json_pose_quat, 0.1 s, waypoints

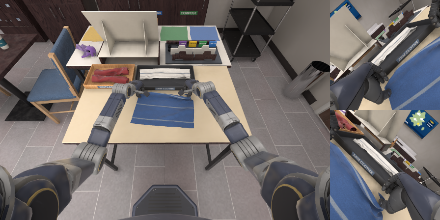R 675 -135 42, 17 4 -99, 96 20 17, 22, tips 15 29 124, 21 65 125, 4 65 125, -13 66 122, -28 68 109. L 672 146 38, 17 -4 -99, -96 21 -17, 22, tips 15 -28 124, 21 -65 125, 4 -66 125, -13 -66 121, -28 -68 110. Base. Head 0 56. Camera 106 0 707, 56 0 -83, 0 -100 0
{"right": {"position": [0.675, -0.135, 0.042], "rotation": [0.052, 0.627, 0.774, 0.068], "gripper": 0.022, "thumb": [0.015, 0.029, 0.124], "index": [0.021, 0.065, 0.125], "middle": [0.004, 0.065, 0.125], "ring": [-0.013, 0.066, 0.122], "little": [-0.028, 0.068, 0.109]}, "left": {"position": [0.672, 0.146, 0.038], "rotation": [0.053, -0.626, 0.775, -0.066], "gripper": 0.022, "thumb": [0.015, -0.028, 0.124], "index": [0.021, -0.065, 0.125], "middle": [0.004, -0.066, 0.125], "ring": [-0.013, -0.066, 0.121], "little": [-0.028, -0.068, 0.110]}, "base": [0.000, 0.000, 0.000], "head": [0.000, 0.979]}

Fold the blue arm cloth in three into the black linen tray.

{"right": {"position": [0.675, -0.135, 0.052], "gripper": 0.030, "thumb": [0.015, 0.024, 0.124], "index": [0.021, 0.070, 0.125], "middle": [0.004, 0.070, 0.125], "ring": [-0.013, 0.071, 0.122], "little": [-0.027, 0.073, 0.109]}, "left": {"position": [0.672, 0.146, 0.048], "rotation": [0.052, -0.625, 0.776, -0.065], "gripper": 0.030, "thumb": [0.015, -0.023, 0.124], "index": [0.021, -0.070, 0.125], "middle": [0.004, -0.070, 0.125], "ring": [-0.013, -0.071, 0.121], "little": [-0.028, -0.073, 0.110]}, "head": [-0.011, 0.976]}
